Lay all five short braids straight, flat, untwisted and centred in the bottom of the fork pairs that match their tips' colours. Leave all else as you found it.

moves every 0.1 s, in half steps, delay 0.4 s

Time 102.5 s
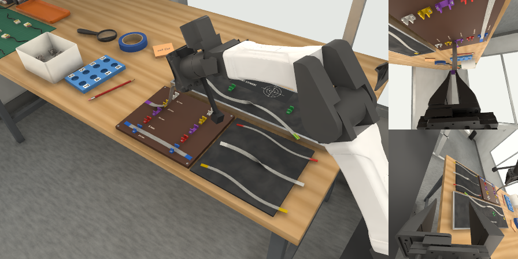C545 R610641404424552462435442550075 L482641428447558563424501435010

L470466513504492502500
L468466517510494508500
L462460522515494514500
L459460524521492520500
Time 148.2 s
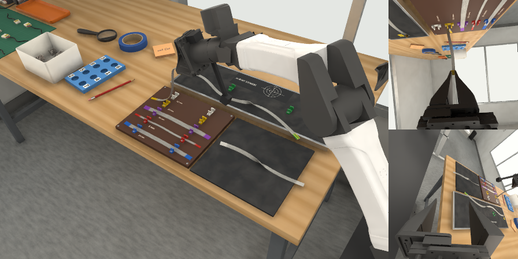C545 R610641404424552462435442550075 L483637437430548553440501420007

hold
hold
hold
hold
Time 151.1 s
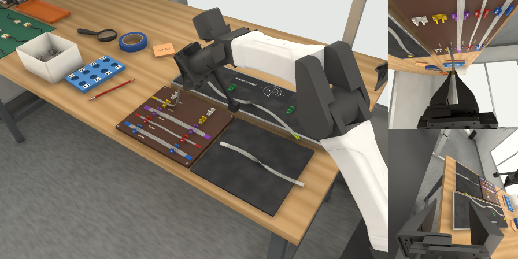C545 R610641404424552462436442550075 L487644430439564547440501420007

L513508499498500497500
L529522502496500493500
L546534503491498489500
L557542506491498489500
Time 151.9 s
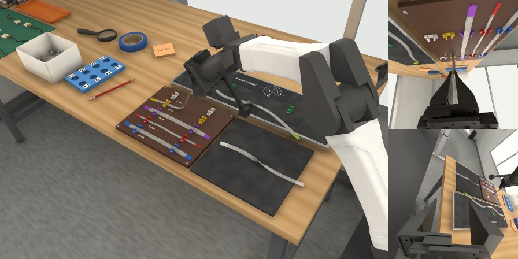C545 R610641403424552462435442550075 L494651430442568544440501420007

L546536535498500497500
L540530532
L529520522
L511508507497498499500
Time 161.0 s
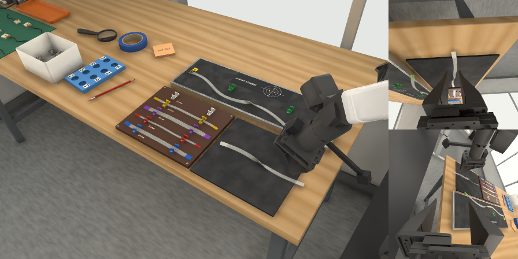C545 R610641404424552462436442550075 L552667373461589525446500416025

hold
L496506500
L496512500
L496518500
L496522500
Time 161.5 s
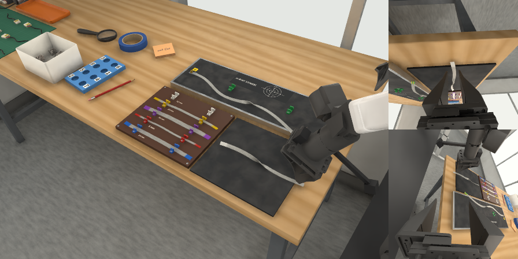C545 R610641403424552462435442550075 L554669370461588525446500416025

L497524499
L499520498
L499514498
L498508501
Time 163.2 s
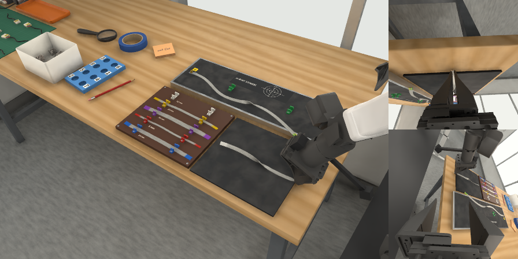C545 R610641403424552462435442550075 L553675371460588526447500415007

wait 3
L505492504
L510484513498500501500
L516480530
L520480546
L522480557
L519480560
L513476565
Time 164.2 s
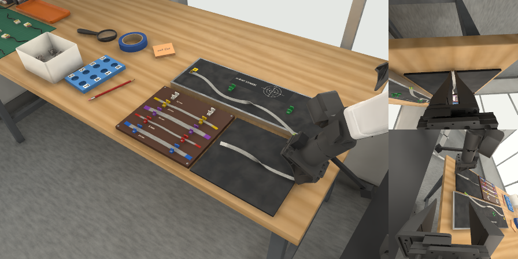C545 R610641403424552462435442550075 L555673372460588525446500416007

L504472565
L488462554
L474452539501502502500
L462436522504506507500
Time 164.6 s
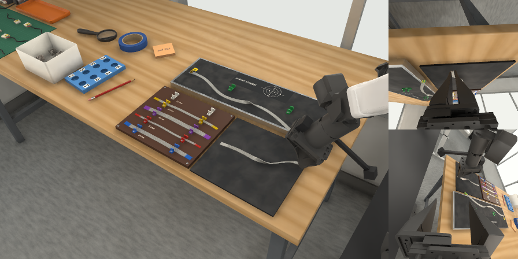C545 R610641403424552462436442550075 L558669383460588525446500416007

L454424509506510510500
L448418498510510513500
L442420492512508516500
L435422485514504520500
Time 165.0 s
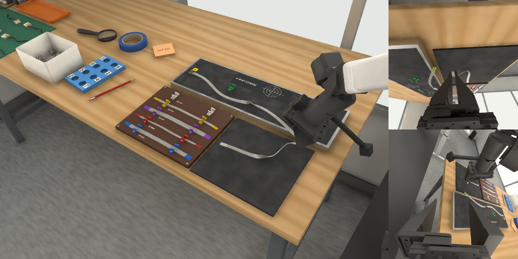C545 R610641403424552462436442550075 L556663392460588526446500416007

L429424479516502523500
L429434479517500520500
L434444483516500519500
L440456489513500518500
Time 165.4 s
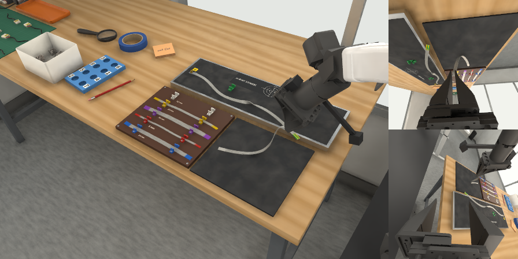C545 R610641403424552462435442550075 L547648392454583533441500419007

L444464491511500514500
L455472494509500511500
L466478497508502509500
L480486498
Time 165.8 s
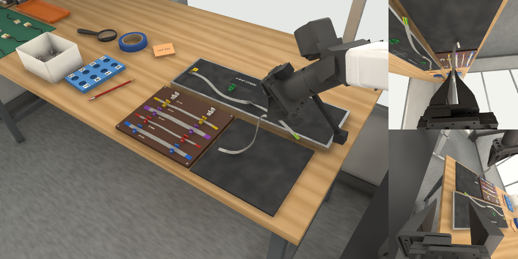C545 R610641403424552462435442550075 L533635388443571542441500419007

hold
hold
hold
hold
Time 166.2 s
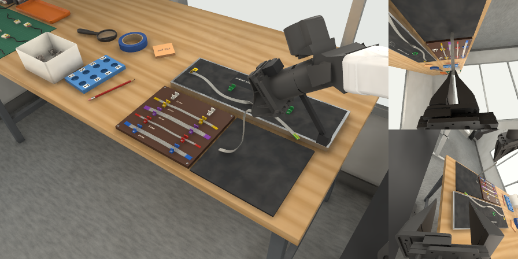C545 R610641404424552462436442550075 L525630387439565545441500419007

hold
hold
hold
hold
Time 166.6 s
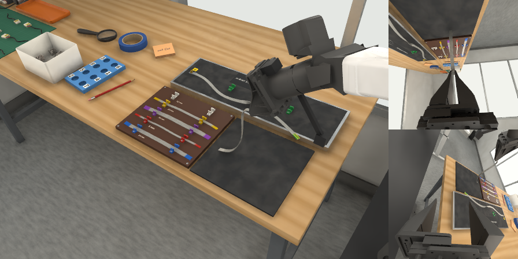C545 R610641403424552462435442550075 L524630387438564546441500420007

hold
hold
L492490510502500503500
L482482517505500504500
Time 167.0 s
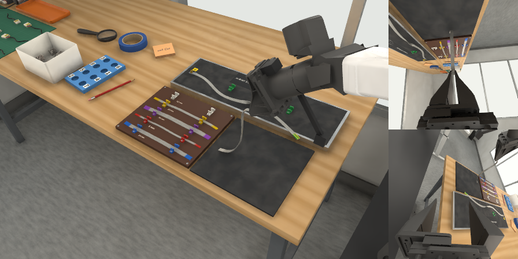C545 R610641403424552462435442550075 L524630387438564546441500420007

L470474525506500506500
L461468532507500508500
L455460545509500511500
L452452556511500514500
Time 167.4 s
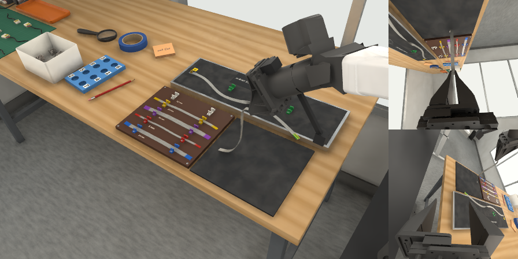C545 R610641404424552462435442550075 L524629388438563546441500420007

L452452568512502516500
L453458577512502516500
L452468589514502515500
L453476593514500515500
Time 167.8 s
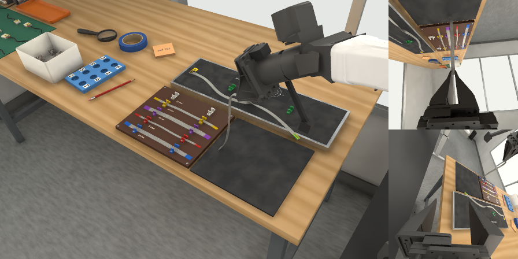C545 R610641403424552462435442550075 L516623394434558549441500419007

L455480601515500517500
L457484604514498520500
L452488607515500521500
L445492607517500520500
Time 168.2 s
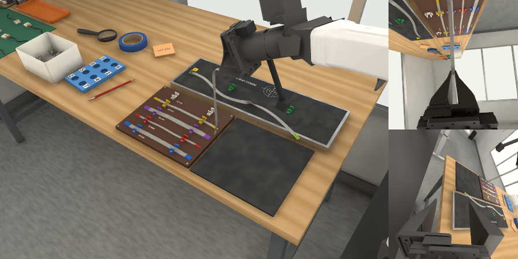C545 R610641403424552462435442550075 L506615412429545554440501420007

L441494600516500519500
L442496590516498519500
L445498579513498518500
L444500566512500516500
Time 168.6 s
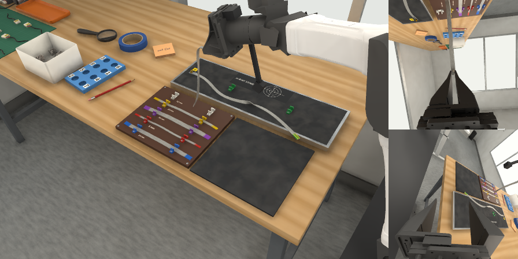C545 R610641403424552462435442550075 L497613431424530558440501420007

L447500552510500513500
L453502539509500511500
L462516530508500509500
L471530522507500508500
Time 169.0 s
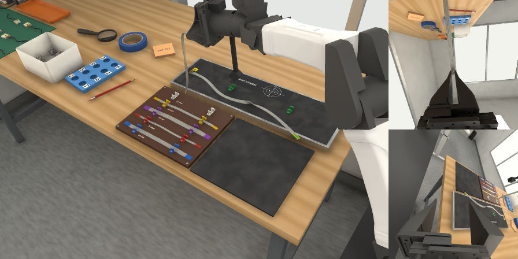C545 R610641403424552462435442550075 L486612447421517559440501420007

L483542515
L493546509
L499542503
L502538499
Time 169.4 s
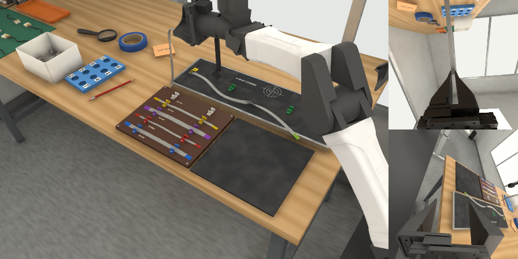C545 R610641403424552462435442550075 L479616452420510560440501420007

L509536499497500499500
L514540496493500492500
L524542486485500483500
L537542476479502473500
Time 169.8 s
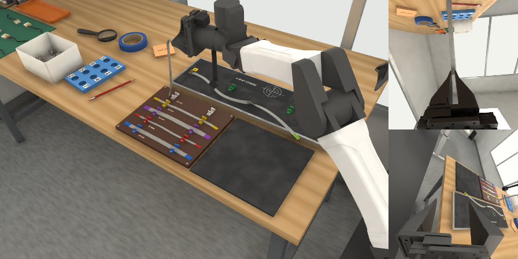C545 R610641403424552462435442550075 L478623453420509560440501420007

L543536467473500467500
L546534464471500463500
L544536465474500464500
L538534470478500471500
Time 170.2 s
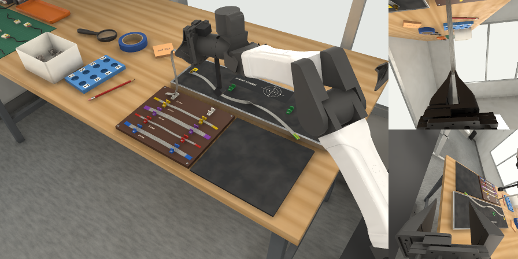C545 R610641404424552462436442550075 L482631451422521559440501420007

L528526481485500479500
L517514490490500487500
L509510495
L505506497
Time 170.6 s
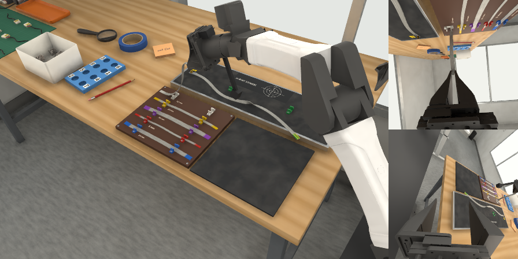C545 R610641404424552462436442550075 L491638445430548553440500420007

hold
hold
hold
hold
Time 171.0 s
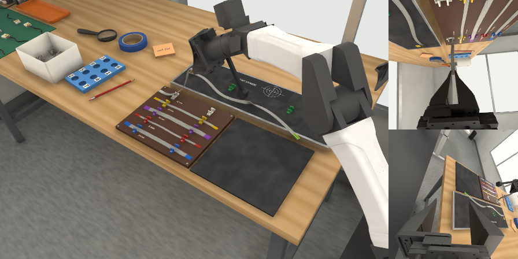C545 R610641403424552462435442550075 L493640443433554551440500420007

hold
L503496510504500502500
L506492518506500506500
L507490524507498508500
L507494524507498508500
L508498518
L509502511
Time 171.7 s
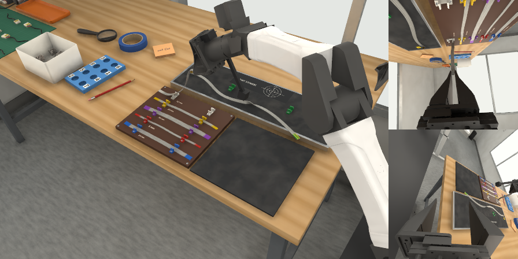C545 R610641403424552462435442550075 L493640444432553551440500420007

L509504507
L509508504
hold
hold
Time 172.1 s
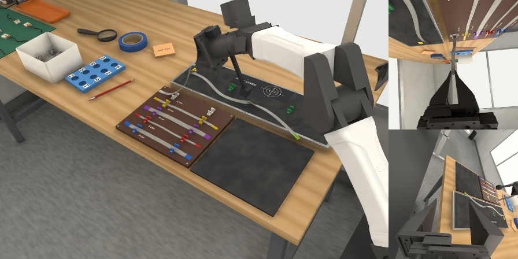C545 R610641403424552462435442550075 L495639447430549552440501420007

hold
hold
hold
hold
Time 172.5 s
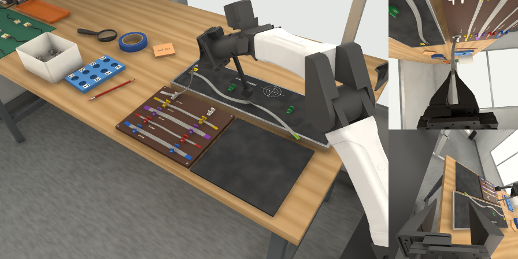C545 R610641403424552462436442550075 L496641448430549552440501420007

hold
L495498496
L490498492500500500500
L493500488498500497500
L494500485497500495500
L501510483492500491500
L510520482491500489500
L514524485492500486500
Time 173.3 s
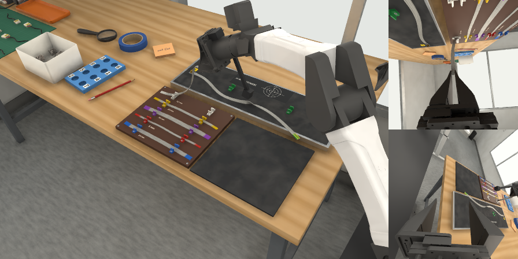C545 R610641404424552462436442550075 L495641447430549552440501420007

L515524486493500488500
L511516491495500491500
hold
hold
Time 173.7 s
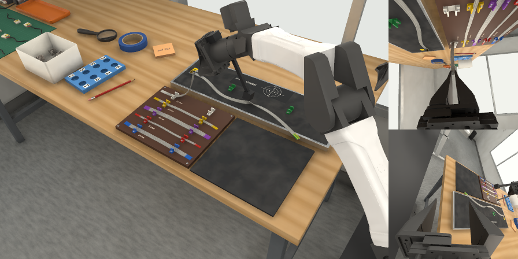C545 R610641403424552462435442550075 L496644444433556550440500420007

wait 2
L506514490497500495500
L513528478492500491500
L521542469488500484500
L526546466487498482500
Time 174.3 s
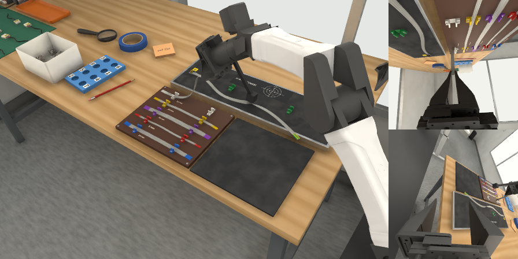C545 R610641403424552462435442550075 L498646442436560548440501420007

L528544469487500482500
L528540477488500484500
L529536483490500487500
L523534484491500489500
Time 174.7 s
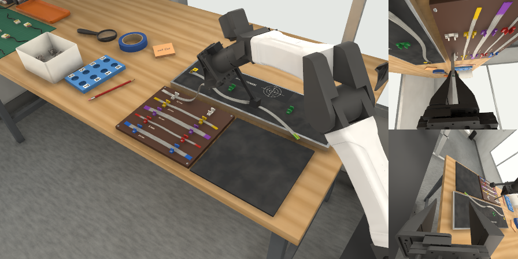C545 R610641403424552462435442550075 L501653438442569544441501420007

L516528488492500491500
L512518493
hold
L503506498
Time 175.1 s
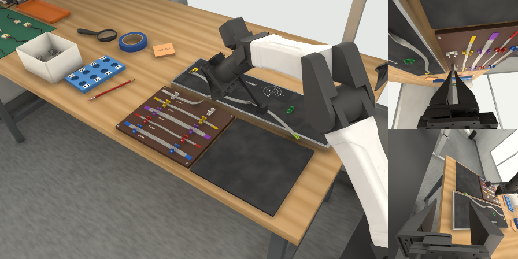C545 R610641403424552462435442550075 L506659434447575539441501419007

hold
hold
L503506498
L509514495499500498500
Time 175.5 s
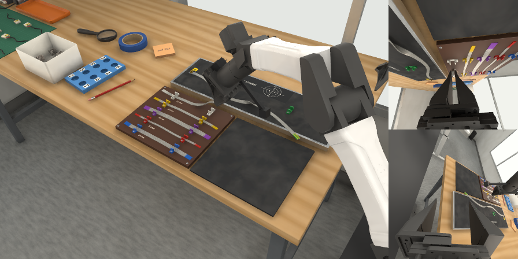C545 R610641403424552462435442550075 L508662433450578537441500420007

L512520493498500497500
L512522493497500495500
L509524492497500495500
L509526492496500493500
L509526492495498491500
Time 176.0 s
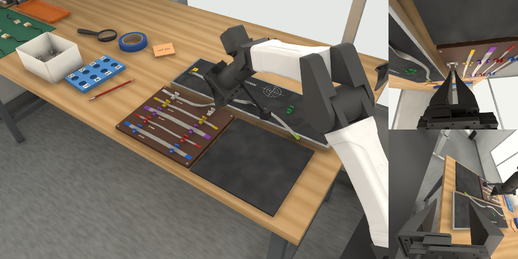C545 R610641403424552462436442550075 L509664432450579537441500420007

L508520493494498490500
L504514495492500491500
L505512497493500492500
L502510496496500493500
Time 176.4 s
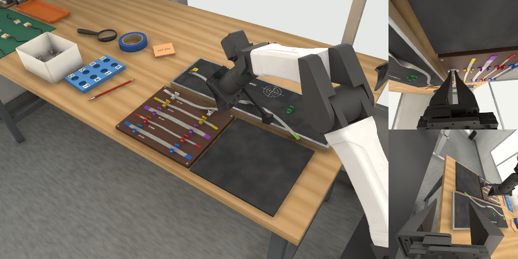C545 R610641404424552462435442550075 L510669431453581535441500419007

L501508497497500495500
L502506499498500497500
hold
hold
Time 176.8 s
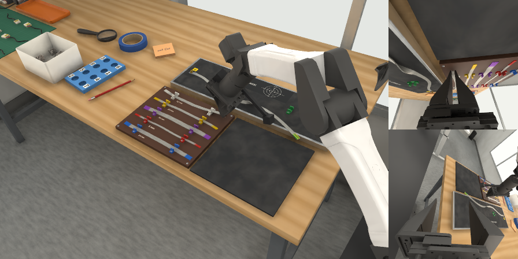C545 R610641403424552462435442550075 L511671430458585531441500419007

hold
L499492503504500502500
L500482507506500506500
L493470509509500511500
L487464510511500514500
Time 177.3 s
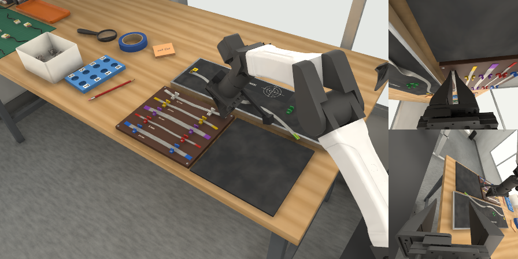C545 R610641404424552462436442550075 L511672430459586530441500419007

L486468508511502514500
L487476505509502511500
L481486495508508509500
L474494483507516508500
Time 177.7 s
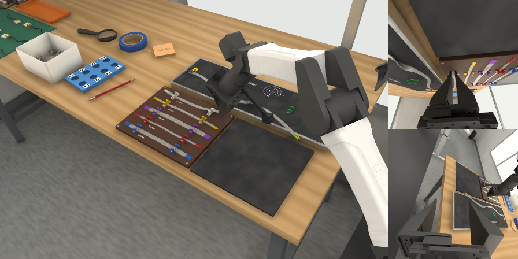C545 R610641403424552462435442550075 L510667431454582534441501419007

L467498468506526506500
L462500460505534504500
L462502455504538502500
L462504455504540502500
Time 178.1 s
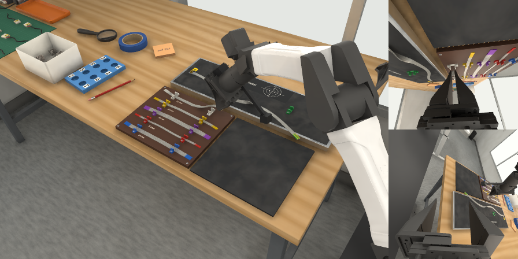C545 R610641403424552462435442550075 L508665431451577540438501421007

L466504458503536501500
L470502464503530501500
L479500480503518501500
L489496497
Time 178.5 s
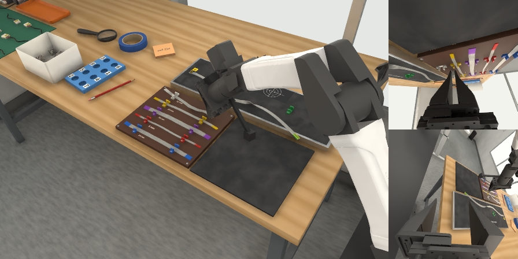C545 R610641403424552462436442550075 L501665423459575552423501437007

L503488517500492500500
L513480534498480501500
L522476550497468499500
L526472559497460499500
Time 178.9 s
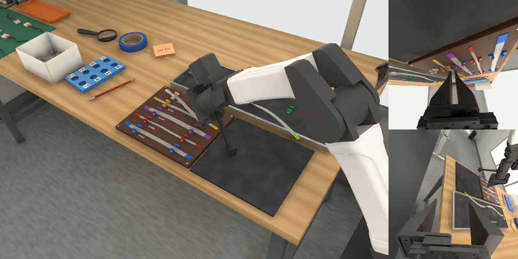C545 R610641403424552462435442550075 L496666418468574559413502450007

L527472561497458499500
L526474556497460499500
L524480544496470498500
L520486530496478498500
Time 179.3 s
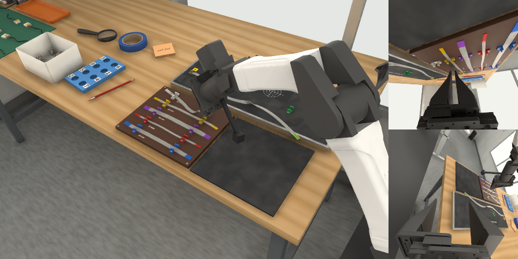C545 R610641403424552462435442550075 L498662425460574553421501439007

L518500510498488497500
L517516497498494497500
L519528489495498496500
L518530487
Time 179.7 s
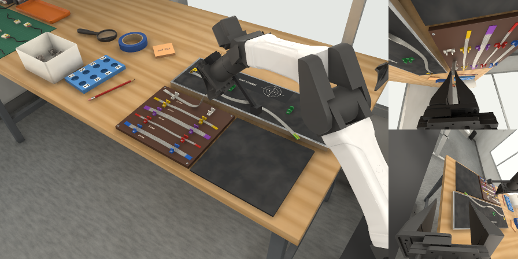C545 R610641403424552462436442550075 L503657435449576541437501422007

L513520490
L509512495500500500500
hold
hold
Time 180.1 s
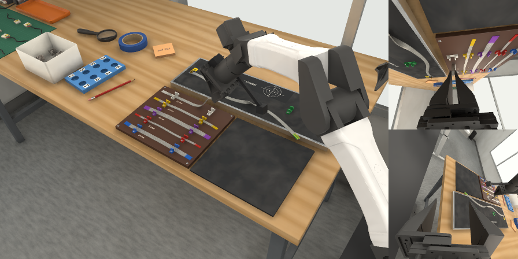C545 R610641403424552462435442550075 L507661434450578537440500420007

hold
L503504498
L507510496499498498500
L509518492
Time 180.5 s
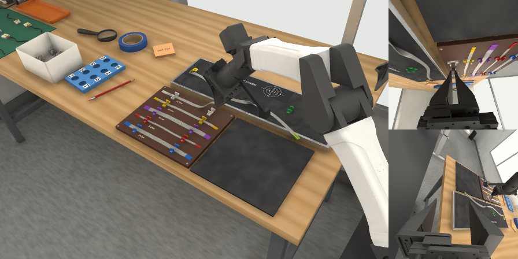C545 R610641403424552462435442550075 L508663433450578537440500420007

L508522490498500497500
L509528488496500493500
L511526491495500491500
L508522493495498491500
L504518491493498492500
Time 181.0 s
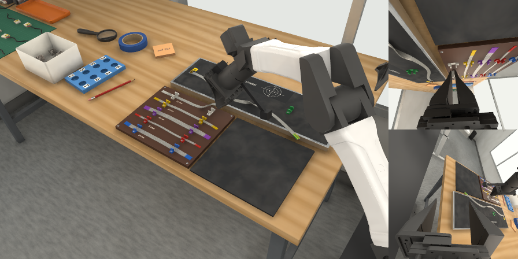C545 R610641403424552462435442550075 L509665432451579536441500420007

L503514494493500492500
L504512495493500492500
L503510498495500491500
hold
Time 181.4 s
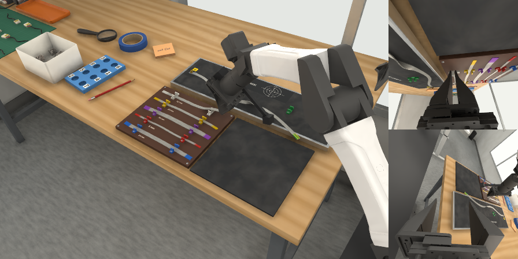C545 R610641403424552462435442550075 L511669431455583534441501419007

L502504499498500497500
hold
hold
hold
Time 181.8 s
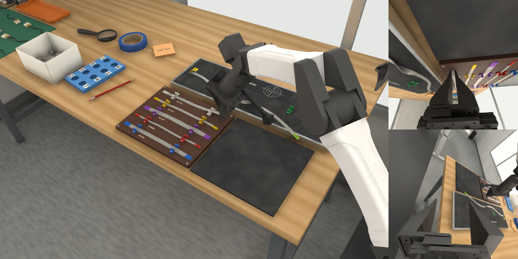C545 R610641403424552462435442550075 L511671430459586531441500419007

L498502497
L496502493
L496502493500500500500
L497502495500500500517
hold
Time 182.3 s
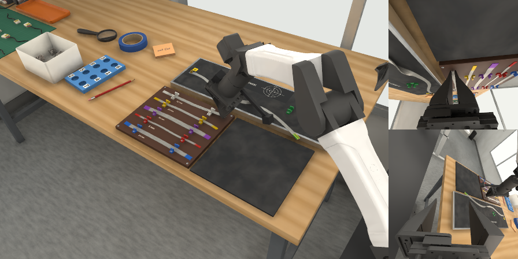C545 R610641403424552462435442550075 L511672430459586530441500419007

hold
hold
L499498491
L507484489
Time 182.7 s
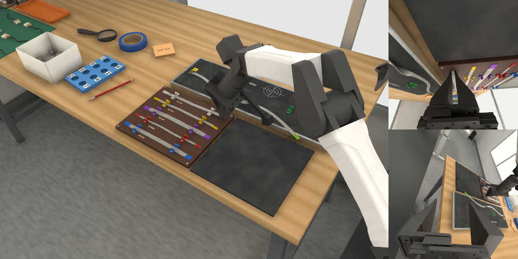C545 R610641403424552462435442550075 L511672430460586532441502419024

L515466486
L522446482498500501500
L529436478499500503540
L535432468502500503540
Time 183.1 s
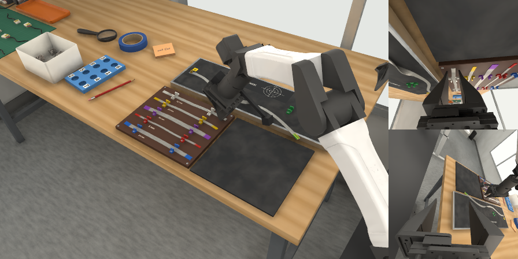C545 R610641403424552462435442550075 L511671429460586531441502419024

L533432457504500507540
L530430445509500511523
L530430436513500518500
L527436431514500520500
